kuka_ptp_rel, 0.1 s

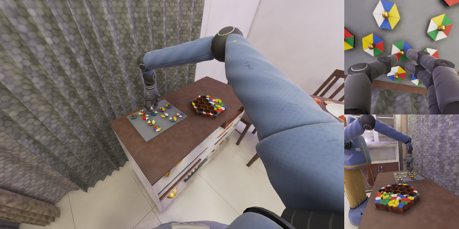R joints 103 12 -115 77 -71 17 27, 882 4 68, -1 1 -100, -62 78 1, 15, tips 0 -20 177, 15 19 178, -15 18 178. Torso joints 660. Base. Head -10 42. Camera 141 -17 662, 73 -13 -67, -17 -98 0

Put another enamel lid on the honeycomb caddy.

PTP_REL {A1 0.02, A2 -0.12, A3 -0.05, A4 -0.04, A5 -0.04, A6 -0.10, A7 0.04}
GRIP(15.0)
SET_base({forward 0.0, left 0.0, turn_left 0.05})
